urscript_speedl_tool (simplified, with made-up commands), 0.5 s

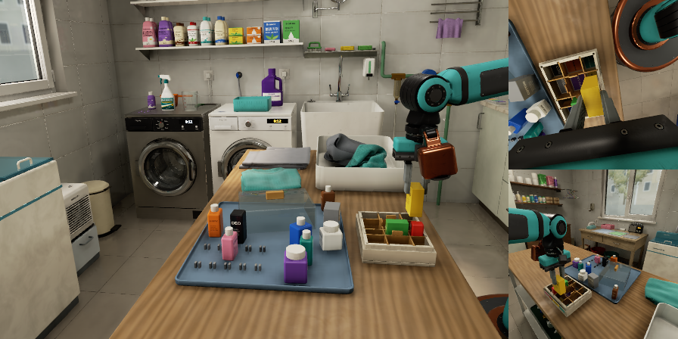R 375 332 904, 0 100 -1, 99 0 -16, 27. Base. Camera 1293, -1 29 96, 100 3 0

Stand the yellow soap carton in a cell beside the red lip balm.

speedl(in_tool([0.001, 0.000, 0.074, 0.00, 0.00, 0.00]), a=5)
rq_move(215)
set_base([0.000, 0.000, 0.000])
